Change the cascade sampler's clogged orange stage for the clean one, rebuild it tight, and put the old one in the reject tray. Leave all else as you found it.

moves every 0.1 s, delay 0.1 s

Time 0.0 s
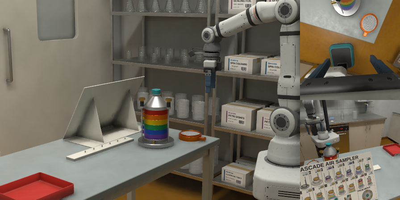C512 R566591734501600501529499596110e628505670

hold
B501500504
B502500515
B503500533
R499500499 B505500552
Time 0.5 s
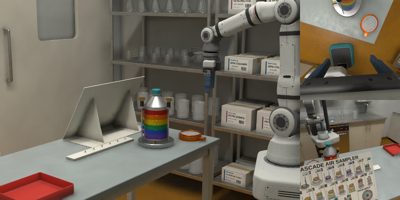C512 R564591733501600500528499596110e627505670

B507501569
B508501582
B508501593
R500500500 B509501601
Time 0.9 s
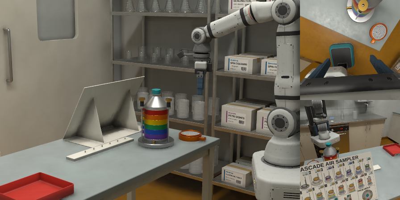C512 R552591722501600501514499599110e624505668

B510502603
B508502599
B506502592
R502499501 B507505574
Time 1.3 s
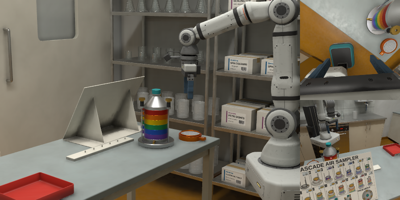C512 R539591703501600501493499600110e620505665

B504504558
R501500502 B501503538
B504505525
B511506524
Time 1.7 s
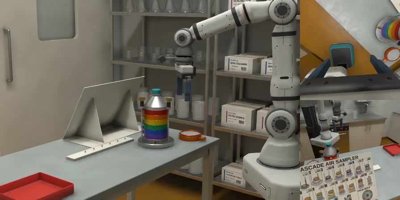C512 R533590691500600501482499598110e618505663

B522505530
B533505536
B541504539
B545503546
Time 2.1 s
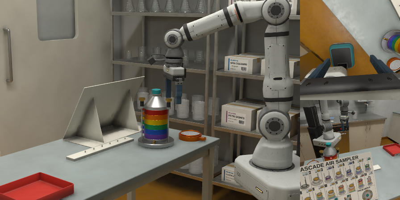C512 R520591676500600501472499596110e610505658

B548504553
B548504555
B544503553
B539504546
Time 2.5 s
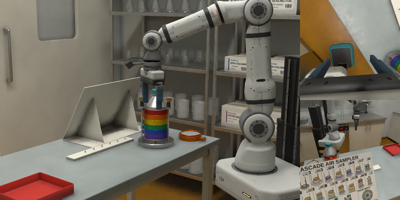C512 R501591654500600501458499591110e592505649

B531505534
B519505521
R502499503
R501499501
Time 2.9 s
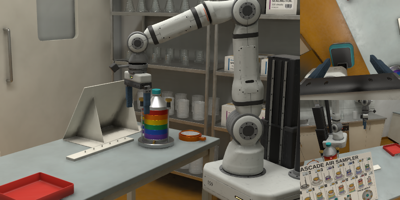C512 R490591639500600501449499586110e580505641

hold
hold
hold
hold
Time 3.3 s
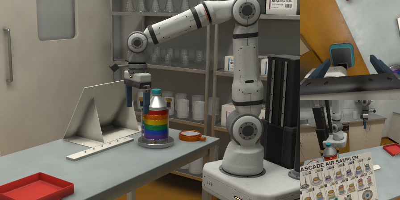C512 R490591639500600501450499586110e579505641

hold
hold
hold
R503499510500513500460 B500500500
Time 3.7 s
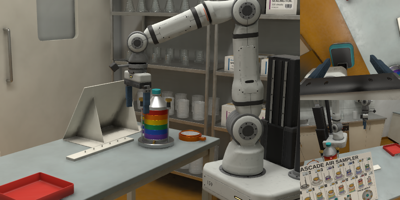C512 R490591639500600501450499586110e579505641

R507499521499527500460
R509499533499540500460
R513498541500549500500
R514497544500554500460
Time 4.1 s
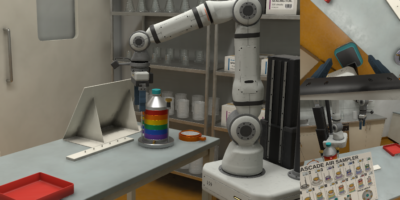C512 R493590650500600500492500600096e581505641

R513498544500556499460
R514498545500556499460
R514497545501555499467
R514497545501555499500
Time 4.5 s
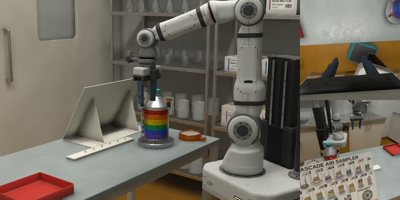C512 R499589669500600499567501574060e584505641

R514498545501556499500
R513498545500556499500
R513498545500556499500
R513498545501555499500
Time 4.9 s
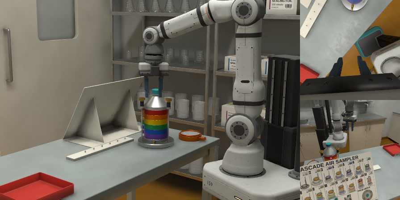C512 R505588687500600499600500501040e583505642

R514498545501555499500
R514497545501556500500
R514498545501556499500
R513498545500555499500
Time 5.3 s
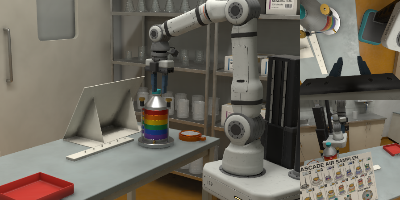C512 R511587706500600499569500427040e579505646

R513498545500555499500
R513498546501555499500
R514498545501556499500
R513498544501555500500
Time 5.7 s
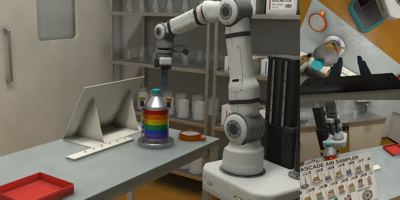C512 R517587725500600499494499400040e574506654

R513499542500552500500
R510504532500539499500
R505509520501524499500
R501507508501511500500
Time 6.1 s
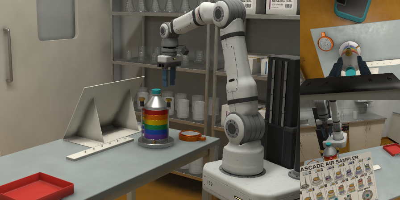C512 R522588741500600499434499425040e570508663

hold
R501500500
hold
R500501500500500500496
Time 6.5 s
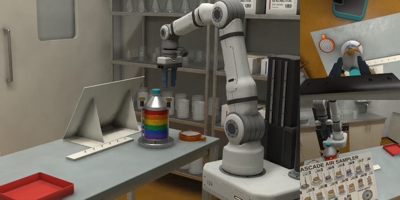C512 R522589742500600500430500429040e570508665

R499508499
R499517499
R499527498501499500500
R500531498
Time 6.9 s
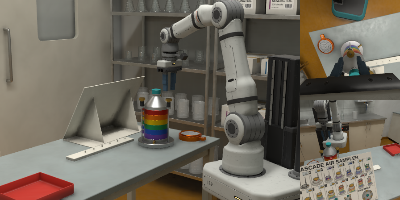C512 R522594741500600500430500429036e569509665

R500527498
R500520499
R499510500
hold
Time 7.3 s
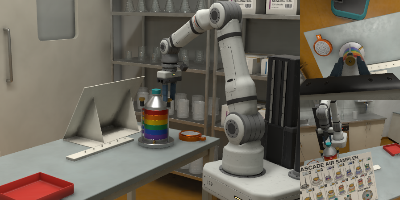C512 R522604741500600500430500428036e568510667

hold
R500500500500500500464
hold
hold
hold
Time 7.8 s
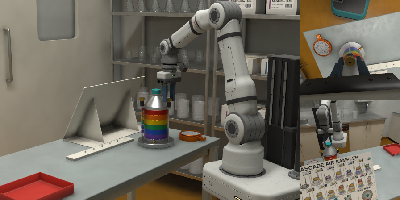C512 R522604741500600500430500428031e567510668

hold
hold
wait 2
R501499500500475500500
R501499500500451500500
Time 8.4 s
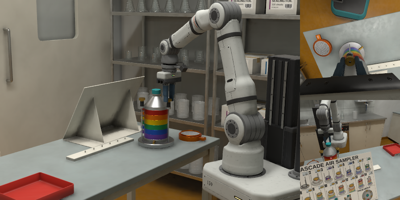C512 R522604741500600500433500426026e567510668

R500499500500440500500
R500500501501439500500
R500500500501439500500
R500500500500438500500
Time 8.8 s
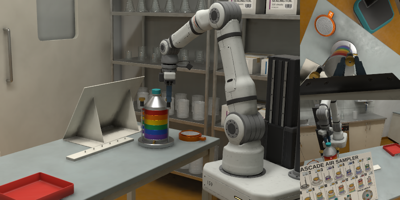C512 R522604741500600500512500401024e567510668

R500500500500438500500
R500500500501439500500
R500500500501439500500
R500500500500439500500
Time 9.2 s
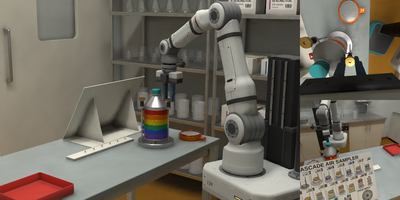C512 R522604741500600500585500448024e567510668

R500500500500439500500
R500500500501439501500
R500500500500439501500
R500500500500439500500
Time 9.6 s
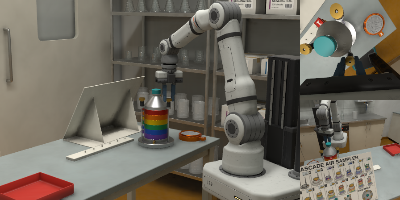C512 R522604741500600500594500534024e567510668

R501500500500440500500
R501500500500440501500
R501500500501439500500
R501500500501439500500
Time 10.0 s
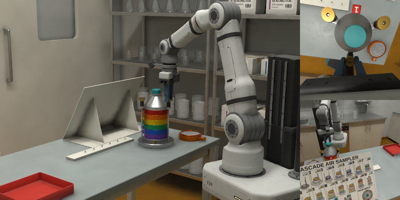C512 R521604741500600500533500594024e567510668

R501500500501439500500
R501500500501439500500
R501500500501439500500
R501500501501439501500
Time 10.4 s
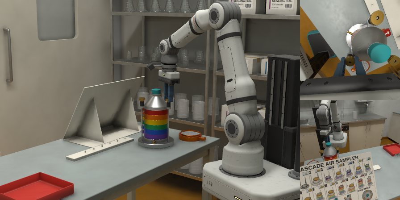C512 R522604741500600500447500585024e567510668

R501500501501439501500
R501500501501440501500
R501500501501440501500
R500500501501443501510
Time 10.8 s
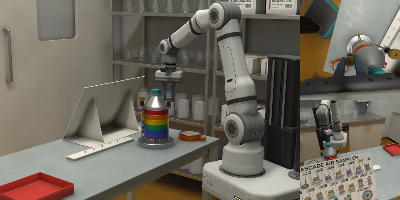C512 R522604741501600500401501512024e567510668

R500500501501464501509
R500500501501486501500
hold
hold
